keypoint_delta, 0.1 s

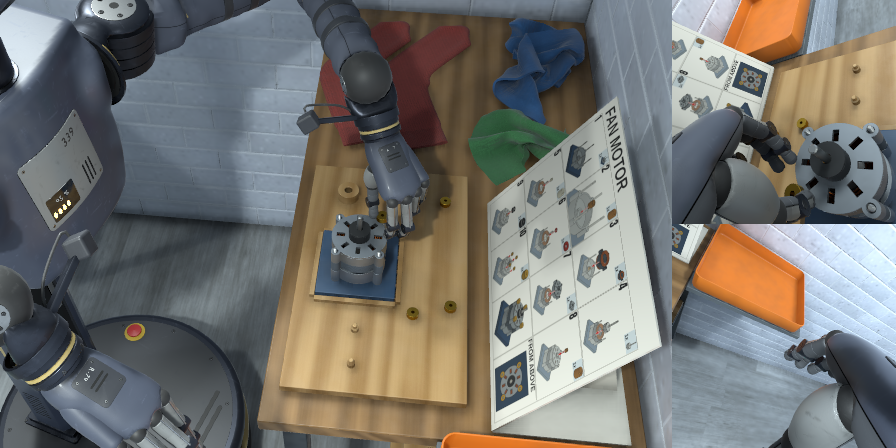R -199 772 353, 0 100 0, 92 0 -38, 96, tips 15 -12 123, 21 106 124, 4 106 125, -13 107 122, -28 104 102. L 76 933 766, 0 100 0, -46 0 89, 29, tips 23 -23 125, 23 -67 125, 7 -67 125, -10 -41 66, -22 -39 60. Camera 1049, 0 78 63, 100 0 0

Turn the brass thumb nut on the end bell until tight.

R502500501500500500500500500 L513500501502500495498500503t491499500i500500500m500500500r500500500l500500500
